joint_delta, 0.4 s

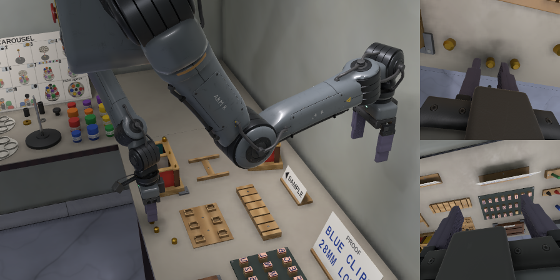R joints 24 -9 -10 79 -14 -105 26, 546 -97 368, 0 0 -100, 0 -100 0, 94. L joints -20 34 -56 81 -1 -43 63, 64 222 32, 0 0 -100, 0 -100 0, 30. Torso joints 752. Base. Camera -82 -958 1035, 23 81 -54, 96 -29 -3

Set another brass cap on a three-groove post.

R500500500500500500500500 L506488498477500512497500 B500500500
